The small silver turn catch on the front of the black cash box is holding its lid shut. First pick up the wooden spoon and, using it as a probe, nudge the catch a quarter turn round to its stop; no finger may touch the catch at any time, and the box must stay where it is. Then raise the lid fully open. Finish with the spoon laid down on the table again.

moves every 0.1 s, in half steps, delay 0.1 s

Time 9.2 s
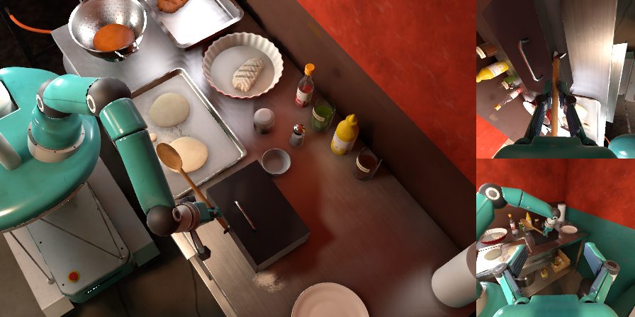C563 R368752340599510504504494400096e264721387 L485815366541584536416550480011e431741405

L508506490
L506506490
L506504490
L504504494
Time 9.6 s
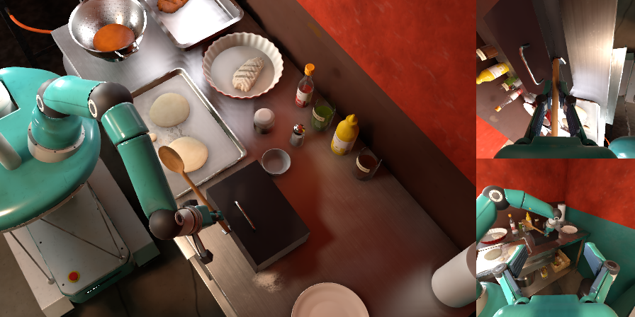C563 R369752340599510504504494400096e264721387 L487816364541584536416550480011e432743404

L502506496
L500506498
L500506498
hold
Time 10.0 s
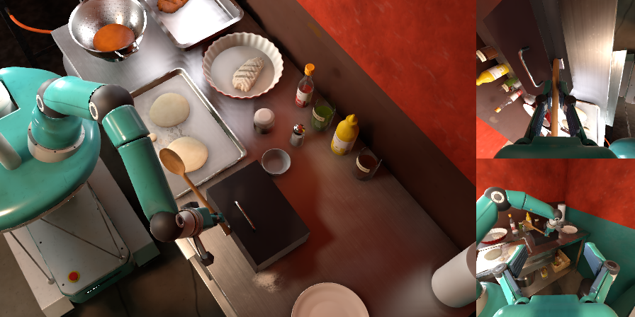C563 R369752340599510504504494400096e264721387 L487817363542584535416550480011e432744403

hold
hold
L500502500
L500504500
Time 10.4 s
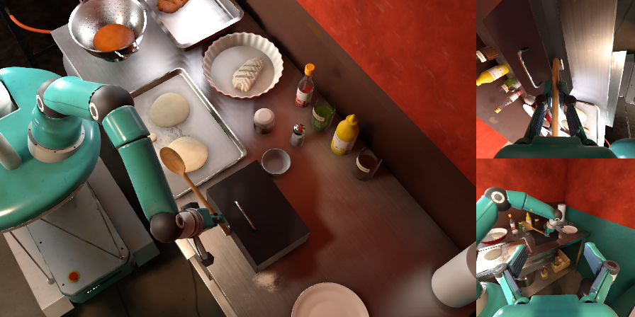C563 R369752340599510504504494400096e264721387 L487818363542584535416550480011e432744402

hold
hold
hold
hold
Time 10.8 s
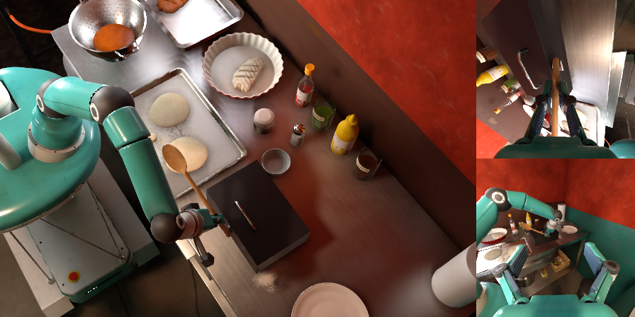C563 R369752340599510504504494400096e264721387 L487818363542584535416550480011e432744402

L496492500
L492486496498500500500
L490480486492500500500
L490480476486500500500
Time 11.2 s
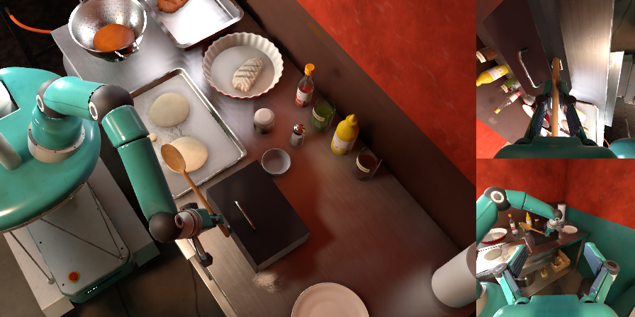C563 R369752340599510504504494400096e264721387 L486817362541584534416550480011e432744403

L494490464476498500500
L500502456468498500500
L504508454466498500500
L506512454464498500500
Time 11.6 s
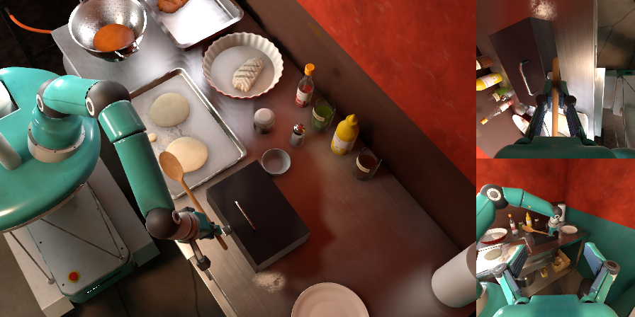C563 R369752340599510504504494400096e264721387 L486816353542589518416545469011e431741404

L510520456462498500500
L512528458462498502500
L516534460464498500500
L520538462464498500500
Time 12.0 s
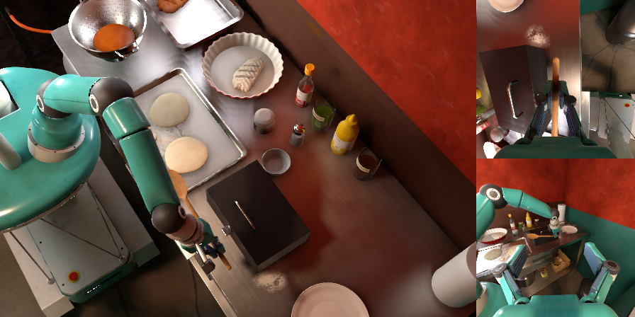C563 R369752340599510504504494400096e264721387 L488822343541591493417535456011e432741406

L520542464462500500500
L520544466462500500500
L520546472466498506500
L518546482470498510500
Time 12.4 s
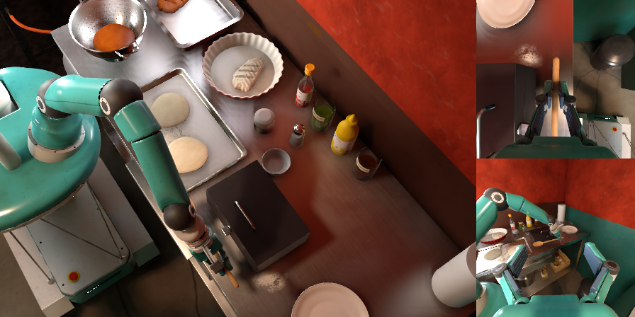C563 R369752340599510504504494400096e264721387 L493831335541586469417521448011e437745407

L514546492476498514500
L510540500482500518500
L506526504488500514500
L504512504494500508517
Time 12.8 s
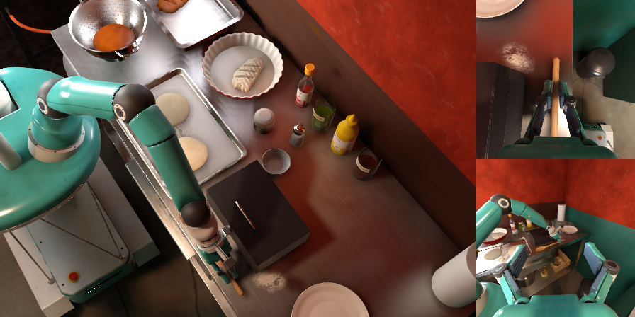C563 R369752340599510504504494400096e264721387 L496841334533583456417503444011e442751408

L500504502
hold
hold
hold
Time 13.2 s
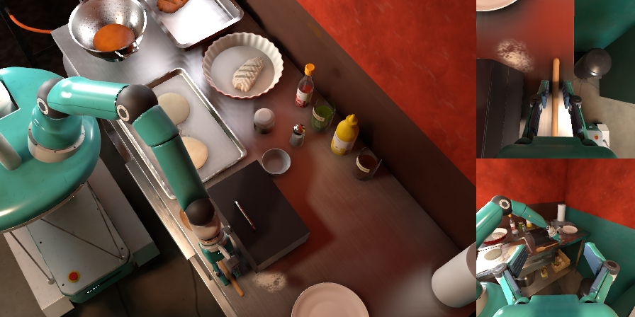C563 R369752340599510504504494400096e264721387 L496842334531583454417500444028e444753409

hold
hold
hold
L498484500502500496500
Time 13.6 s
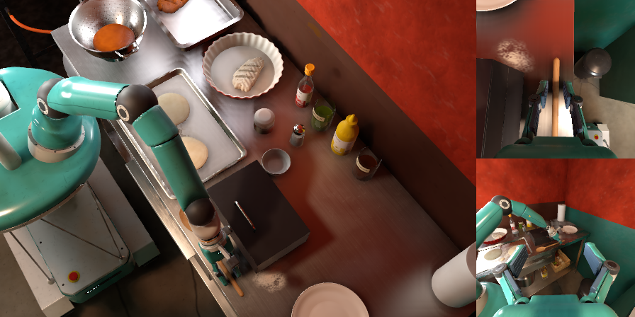C563 R369752340599510504504494400096e264721387 L496842334531584454417500444028e444753409

L496464498504500492500
L494434498508500486500
L494412500510500482503
L500406512504502484500
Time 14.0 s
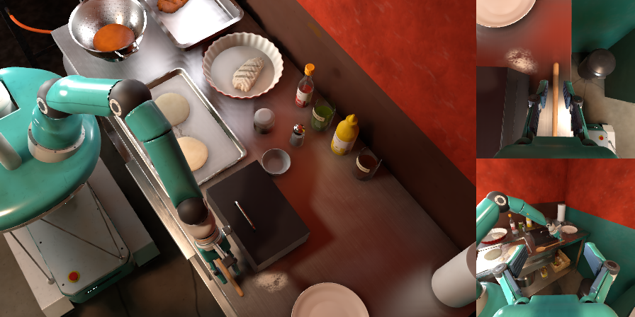C563 R369752340599510504504494400096e264721387 L495832334537583458417509445028e441748409

L506410530494504486505
L514422554480504486500
L518434572470506488500
L518452586466506490500
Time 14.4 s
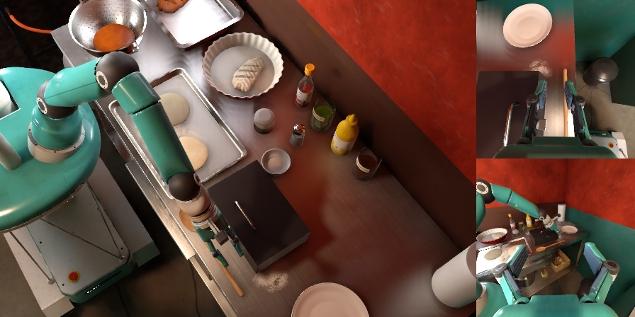C563 R369752340599510504504494400096e264721387 L497814342545574450417514446033e435737420

L520468594466504492503
L518486600468504496500
L516498600470502498500
L510502580476500498500
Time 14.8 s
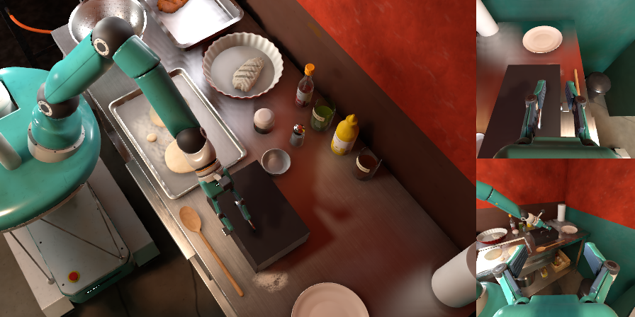C563 R369752340599510504504494400096e264721387 L501809363547557432416505446036e432731439

L508498556484500498500
L506498528492500500500
hold
hold
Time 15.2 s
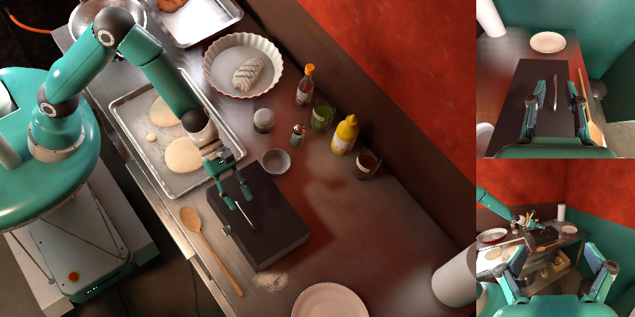C563 R369752340599510504504494400096e264721387 L502809374547548427416500446036e432731446

hold
L502504498500500500495
L504514494500500500490
L508524492
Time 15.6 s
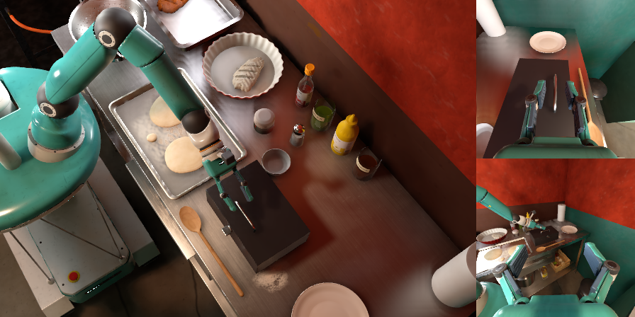C563 R368752340599510504504494400096e264721387 L503810373547549427416500446036e432731445

L508532490500500500488
L506530492
L504526494
L502518498
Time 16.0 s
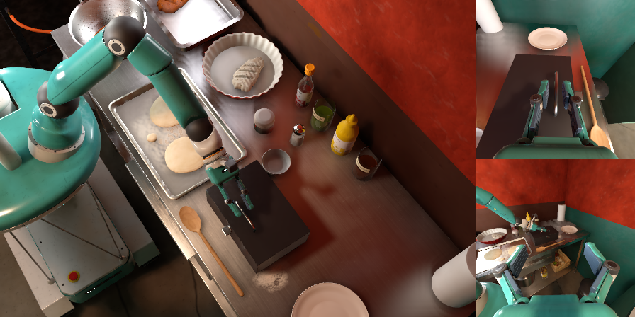C563 R369752340599510504504494400096e264721387 L504817371547549427416500446024e437735443

L500510500
hold
hold
hold
L500498500500500500484
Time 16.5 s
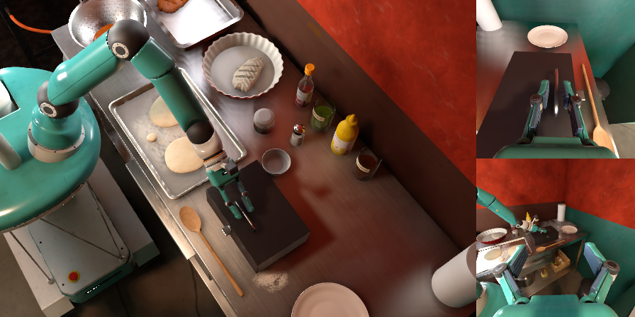C563 R369752340599510504504494400096e264721387 L504819371547549427416500446024e439737442

hold
hold
hold
hold
hold
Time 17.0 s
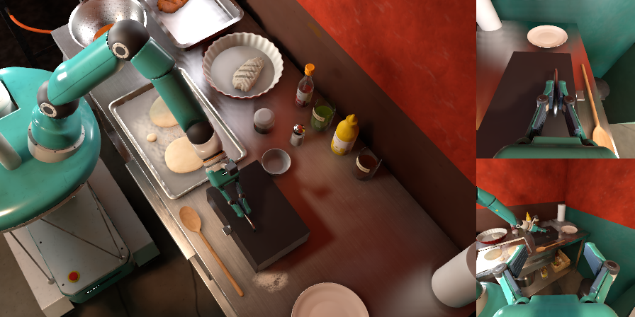C563 R369752340599510504504494400096e264721387 L504819371547549427416500446007e439737442

L500496502500500500497
hold
hold
L504488504498498502500
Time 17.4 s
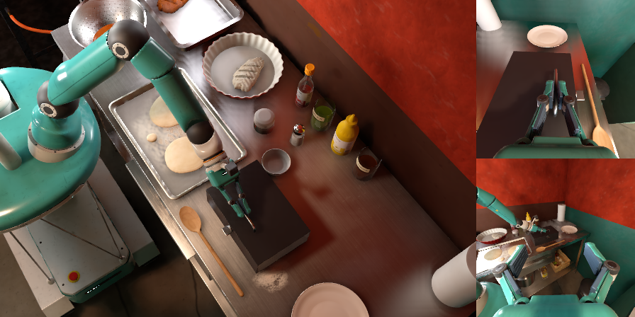C563 R369752340599510504504494400096e264721387 L504819371547549427416500446006e439736442

L510476508494498506500
L522458514488500510500
L532444522484500516500
L544440528482498520500
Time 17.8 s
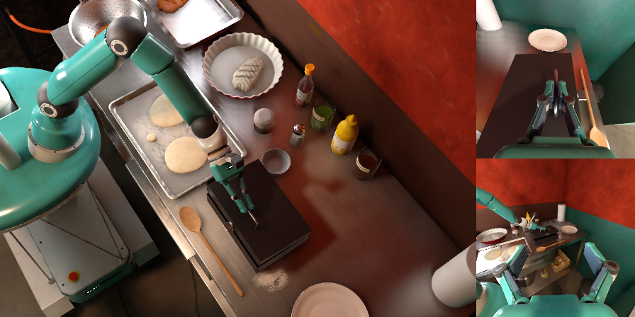C563 R369752340599510504504494400096e264721387 L507813373544547424416491446006e438736444

L550444532482498520500
L556452536482498520500
L560460540482498522500
L564470542482496522500
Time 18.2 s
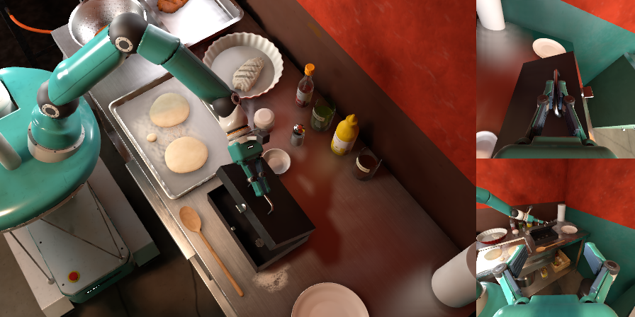C563 R368752340599510504504494400096e264721387 L518802380537542418420470448006e439737447

L566478542482496520500
L568490544482496520500
L568498544482498522500
L566510542482498522500
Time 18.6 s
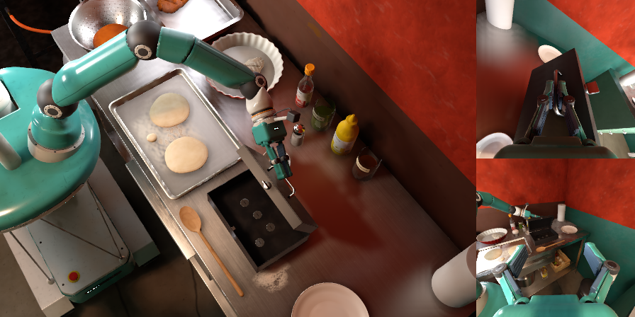C563 R368752340599510504504494400096e264721387 L532798389532536413427451453006e447746450

L564518540482496520500
L556524536484496518500
L546526530486496516500
L532522522490498514500
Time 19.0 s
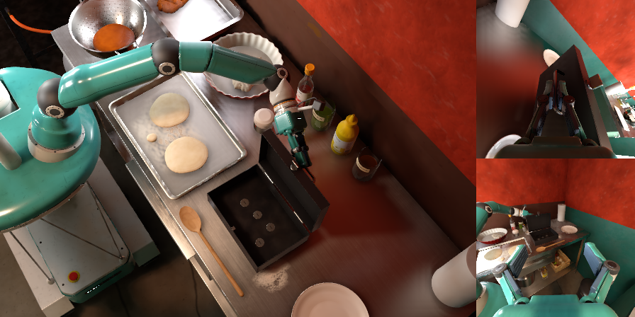C563 R369752340599510504504494400096e264721387 L545802398529529409436435459006e457764451

L522518514494498510500
L516514510496498506500
L510510506496500504500
L504504504
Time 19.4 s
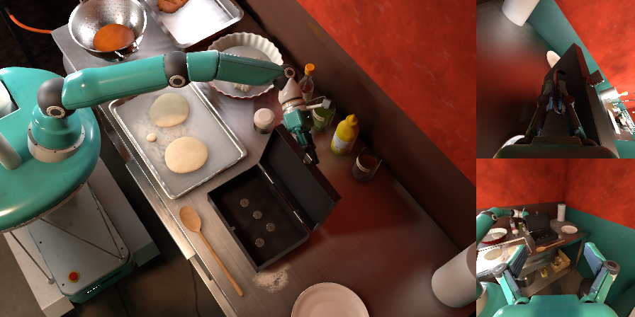C563 R369752340599510504504494400096e264721387 L549806401528527408441429461006e462777452

hold
L500500500
hold
L500500500500500500511
hold
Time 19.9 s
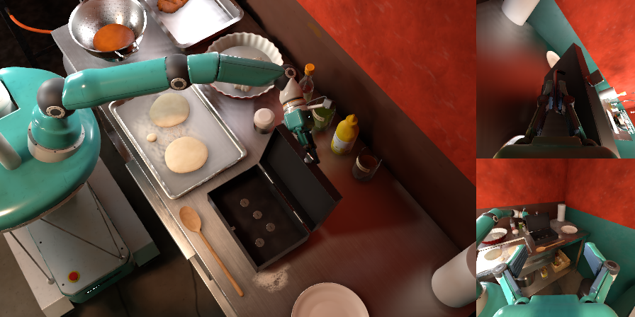C563 R369752340599510504504494400096e264721387 L550806401528526408442428462006e463780451

hold
hold
hold
hold
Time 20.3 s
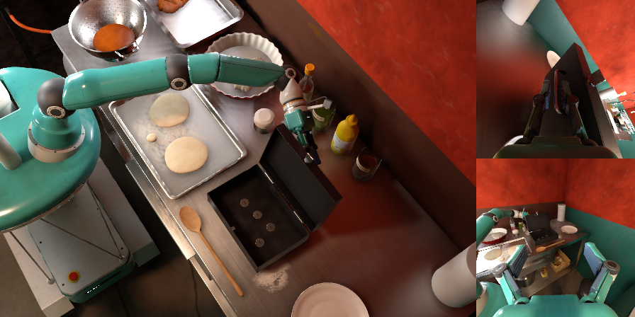C563 R369752340599510504504494400096e264721387 L550806401528526408442428462018e463780451

L500496502
L500494508
L502492518502500498500
L504484536504500494500
L504476552506500490519
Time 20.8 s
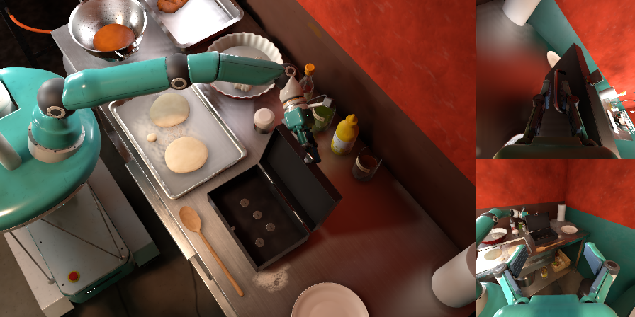C563 R369752340599510504504494400096e264721387 L550806403528526408441429462017e462780452

L502466566508500484500
L496458572512500480540
L482450560514500480540
L466448542514500480540
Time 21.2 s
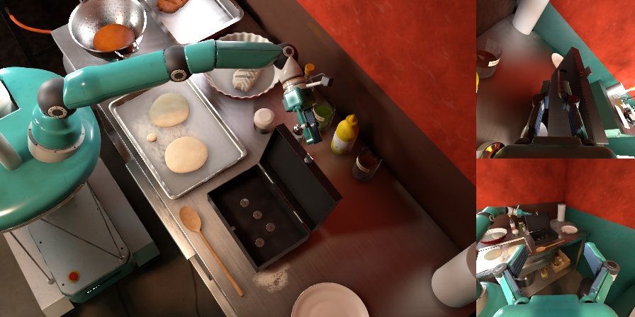C563 R369752340599510504504494400096e264721387 L550799416531529410434438457023e461777458

L452444532514500478540
L442440526516500476532
L446446518514500480500
L462462512508502488500
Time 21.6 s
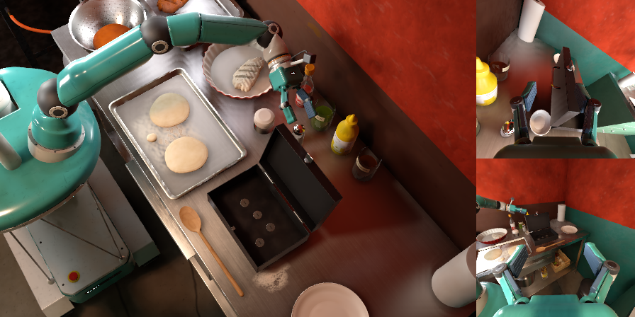C563 R369752340599510504504494400096e264721387 L541787424537533413425456451075e449753462

L480480508504502494500
hold
hold
hold
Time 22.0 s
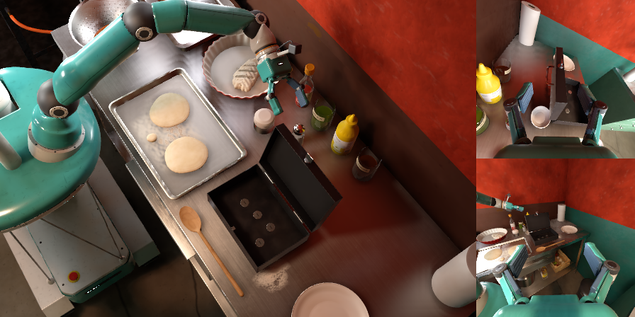C563 R369752340599510504504494400096e264721387 L535782426539534415422463449079e443745463

hold
hold
hold
hold
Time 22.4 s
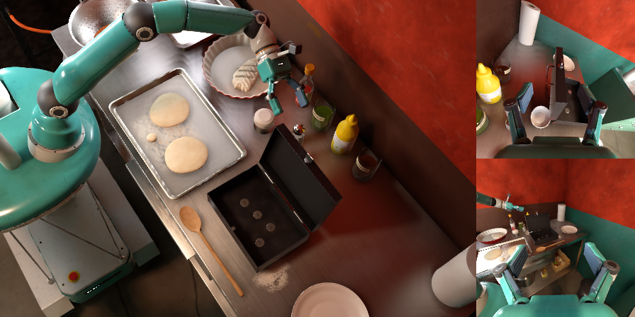C563 R369752340599510504504494400096e264721387 L535782426539534415422463450079e443745463

hold
hold
hold
hold
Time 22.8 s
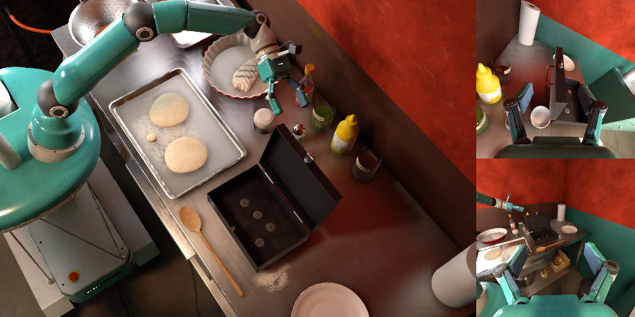C563 R369752340599510504504494400096e264721387 L535782426539534414422463450079e444745463

done
